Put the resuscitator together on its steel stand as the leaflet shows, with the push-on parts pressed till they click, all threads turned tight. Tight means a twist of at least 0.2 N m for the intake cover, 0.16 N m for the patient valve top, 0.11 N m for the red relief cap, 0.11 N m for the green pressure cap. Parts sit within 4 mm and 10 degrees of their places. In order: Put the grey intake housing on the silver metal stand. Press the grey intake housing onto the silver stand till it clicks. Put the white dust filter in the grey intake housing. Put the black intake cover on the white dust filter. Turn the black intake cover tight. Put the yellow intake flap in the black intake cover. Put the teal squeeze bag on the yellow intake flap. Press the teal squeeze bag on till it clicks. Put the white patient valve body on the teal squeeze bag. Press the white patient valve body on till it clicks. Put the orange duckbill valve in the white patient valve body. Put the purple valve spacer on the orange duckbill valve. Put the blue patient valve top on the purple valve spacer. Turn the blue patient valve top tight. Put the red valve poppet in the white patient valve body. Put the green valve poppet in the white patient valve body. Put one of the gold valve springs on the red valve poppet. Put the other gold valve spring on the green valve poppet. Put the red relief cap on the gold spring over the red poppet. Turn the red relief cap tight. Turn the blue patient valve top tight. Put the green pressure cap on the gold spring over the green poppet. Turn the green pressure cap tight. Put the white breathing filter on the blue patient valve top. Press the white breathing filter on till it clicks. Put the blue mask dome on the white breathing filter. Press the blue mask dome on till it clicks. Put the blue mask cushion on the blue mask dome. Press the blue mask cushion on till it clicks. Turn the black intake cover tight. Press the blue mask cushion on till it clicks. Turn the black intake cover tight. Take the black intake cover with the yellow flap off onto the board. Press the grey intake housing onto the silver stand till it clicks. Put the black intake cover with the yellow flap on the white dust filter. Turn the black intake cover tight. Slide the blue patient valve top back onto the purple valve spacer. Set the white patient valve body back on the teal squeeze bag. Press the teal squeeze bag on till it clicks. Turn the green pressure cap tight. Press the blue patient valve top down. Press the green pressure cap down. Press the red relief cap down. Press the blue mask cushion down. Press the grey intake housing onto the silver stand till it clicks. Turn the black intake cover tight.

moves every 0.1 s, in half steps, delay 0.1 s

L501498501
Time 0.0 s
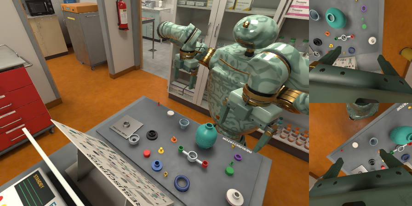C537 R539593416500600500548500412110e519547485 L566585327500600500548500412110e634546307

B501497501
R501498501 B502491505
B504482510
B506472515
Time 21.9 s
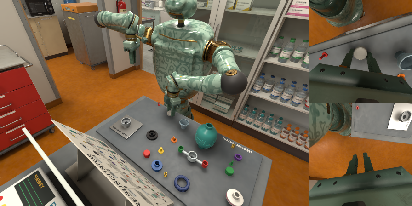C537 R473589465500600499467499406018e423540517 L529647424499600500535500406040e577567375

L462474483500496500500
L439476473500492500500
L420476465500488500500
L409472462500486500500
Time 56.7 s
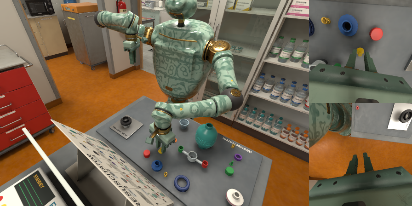C537 R473589465500600499467499406018e423540517 L512646359499600500436499577024e582589378

L501498501500500500486
hold
hold
L500500500500500500497
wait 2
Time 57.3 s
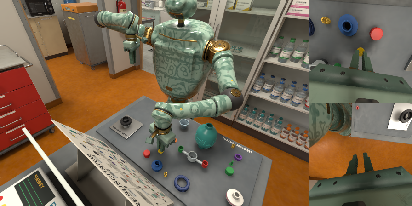C537 R473589465500600499467499406018e423540517 L512646359499600501436499577011e582588377

L501496501
L494486505
L485474514500498500500
L465468530500494500500
L446468545500492500500
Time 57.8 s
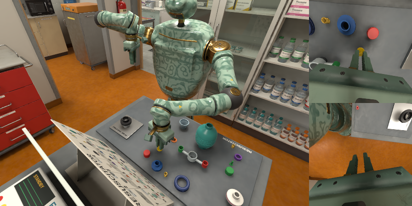C537 R473589465499600499467499406018e423540517 L508642362499600501434499576011e580586377

L430464557500490500500
L425462566500488500500
L423458567500488500500
L422460569500490500500
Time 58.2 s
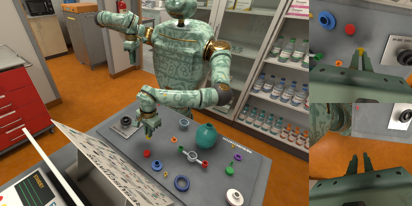C537 R473589465499600500467499406018e423540517 L493634375500600501429499570011e566582379

L420460567500490500500
L420460567500488500500
L425460566499488501500
L429466562499490501500
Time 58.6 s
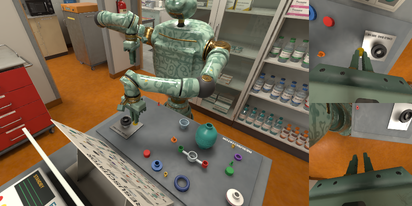C537 R473589465499600500467499406018e423540517 L477626389500600500423500564011e550576385

L441484551500492500500
L456506538500492500500
L477520522
L494524508
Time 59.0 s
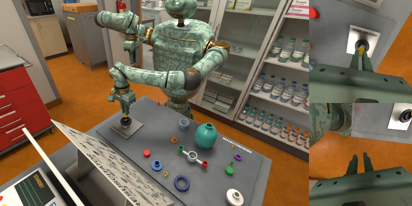C537 R473589465500600499467499406018e423540517 L468626397500600500420500560011e540575392

L501516501
hold
hold
L500498500
hold
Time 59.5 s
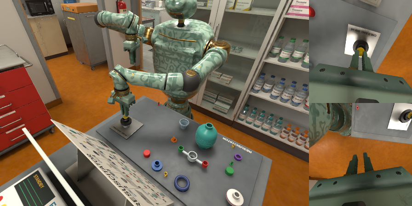C537 R473589465500600499467499406018e423540517 L468628397500600500420500560011e540576392

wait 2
L500504500
L500510500500498503500
L500516500
L500518500
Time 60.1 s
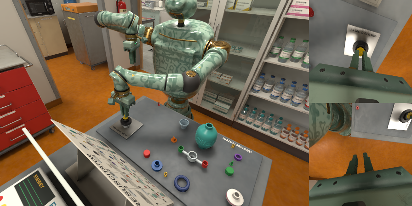C537 R473589465500600499467499406018e423540517 L467630397499600500419499559011e541578392

L501520501
L500518503
L500510500
hold
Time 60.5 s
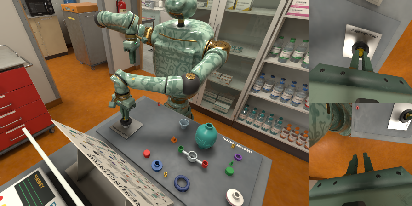C537 R473589465500600499467499406018e423540517 L467634397499600500419499559011e541580392

hold
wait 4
L501500501500500500540
L501500501500500500540
L501500501500500500540
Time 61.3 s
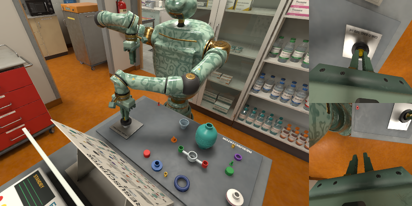C537 R473589465500600499467499406018e423540517 L467634397499600500419499559041e541580392

L500498500500500500540
L500498500500500500540
hold
hold
